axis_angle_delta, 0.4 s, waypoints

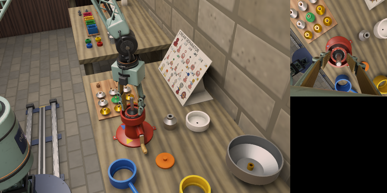R 660 -57 167, 0 0 -100, 76 -65 0, 72. Camera 487 -977 974, 20 76 -62, 96 -28 -4

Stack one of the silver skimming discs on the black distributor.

position: -0.7 1.7 9.1
